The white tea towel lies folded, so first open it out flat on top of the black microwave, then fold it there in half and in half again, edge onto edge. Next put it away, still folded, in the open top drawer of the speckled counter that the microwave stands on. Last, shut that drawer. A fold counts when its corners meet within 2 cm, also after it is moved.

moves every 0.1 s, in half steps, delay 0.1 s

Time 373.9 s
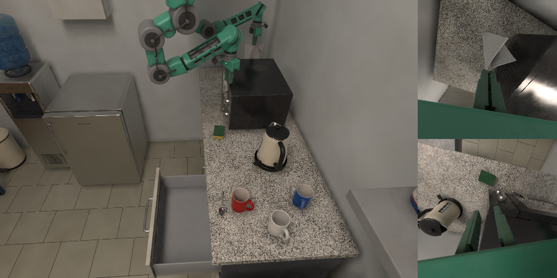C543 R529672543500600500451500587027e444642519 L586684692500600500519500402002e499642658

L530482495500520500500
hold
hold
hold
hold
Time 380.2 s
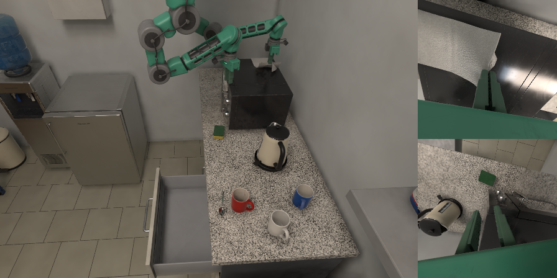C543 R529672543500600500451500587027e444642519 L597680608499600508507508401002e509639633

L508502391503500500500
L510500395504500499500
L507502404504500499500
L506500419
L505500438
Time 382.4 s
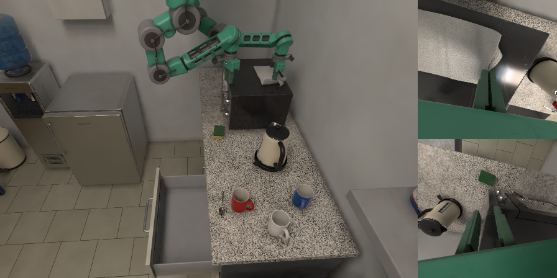C543 R529672543500600500451500587027e444642519 L598687575500600507507507400002e517634618

L492516500
hold
hold
hold
hold
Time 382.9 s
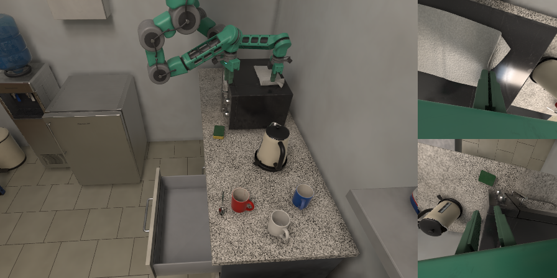C543 R529672543500600500451500587027e444642519 L597690575499600508507508401002e516636618

hold
L501504499511500500500
L503510494523500500500
L504514490533502501500
L504514490537502502500
L506510491537500502500
L506506489535500501500
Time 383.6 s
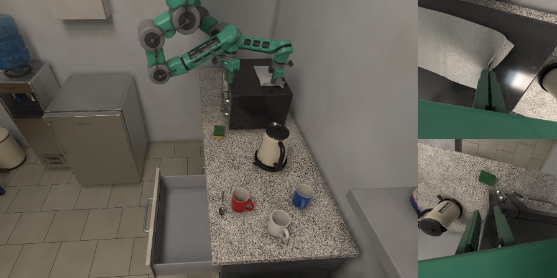C543 R529672543500600500451500587027e444642519 L597692574498596526506526404002e520629611

L506502491528500502500
L504502493521500501500
L503500494514500500500
hold
hold
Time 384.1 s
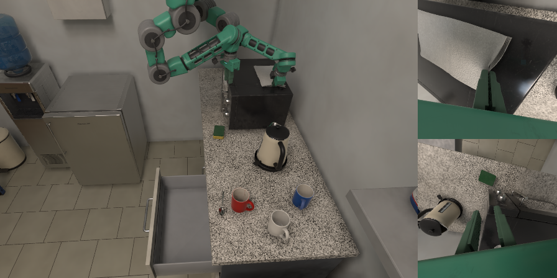C543 R529672543500600500451500587027e444642519 L598693572497588547506547412002e528613599

hold
hold
hold
hold
L500500500501500501520
hold
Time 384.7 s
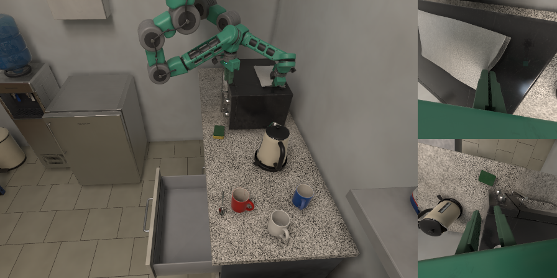C543 R529672543500600500451500587027e444642519 L598693572498588548506548412002e529611598

hold
hold
hold
hold
hold
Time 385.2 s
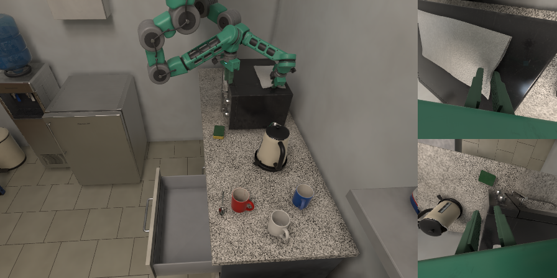C543 R529672543500600500451500587027e444642519 L598693572497588548505548413022e529610598

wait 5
R504500499500498500500 L501496499497500500500
R518498496500492500500 L501480490494500500500
R537498494500482500500 L501466487489498500500
R555496489500474500500 L501458490483494497500
R568494488500466500500 L500460500477488497500
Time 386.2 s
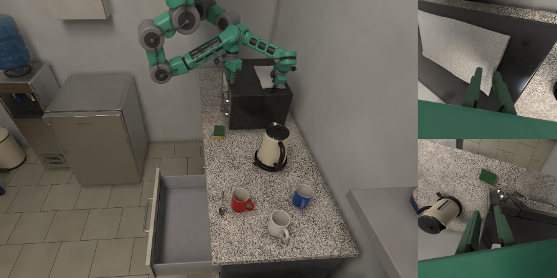C543 R532672542500600500446500584027e446641521 L598690570497589545506545411022e528612599

R578494486500462500500 L497464511472482495500
R582492485500460500500 L497464520465476493500
R587492485501458499500 L496468530460472492500
R593492485500454497500 L498466534456468491500
R597494492500452497500 L501468545462462491500
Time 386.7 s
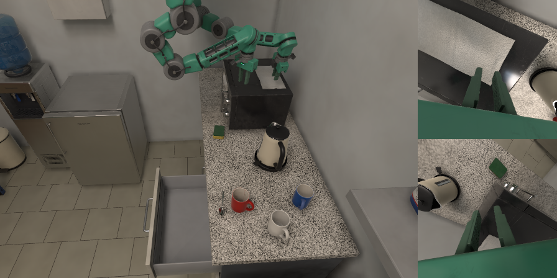C543 R550671539499600501423499564027e463640526 L598681573497598520522520405022e521625612

R598496509499452499500 L502472561474454492500
R594500527499458499500 L504482573489446497500
R587502545499466499500 L504490582497440500500
R579506563500472497500 L507498588499440501500
R573508574501476499500e574492522 L507500590500440500500
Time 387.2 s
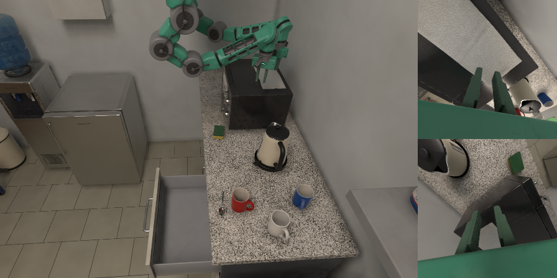C543 R573670541499600500405499532027e485637529 L599675588500600500558500419022e515635625

R569510575501476499500 L507500590501440501500
R570510577501476499500 L505498589501438501500
R569512578500476497500 L507498590501438501500
R569510578500478497500 L505498589500440500500
R565508574501478499500 L507498588500442500500
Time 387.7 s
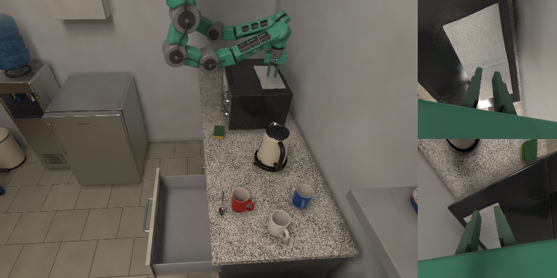C543 R590672559499600500401499512027e503635535 L600675610500600499591500458022e513638634

R559508569501480499500 L505500581500444500500
R549508556500484500500 L505498569501452501500
R536506543500488500500 L504500554501464501500
R524504529 L503498534500476500500
R510502515501496499500 L502500516
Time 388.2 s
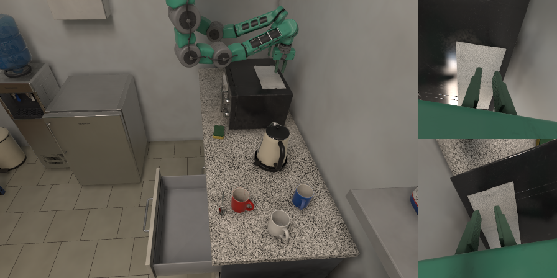C543 R604674573499600499400499497027e517631543 L602674628500600499600500500022e513640640

Le490456502
Le490454499
Le492454500
hold
hold
R509514503500500500512 L510512496501500501518
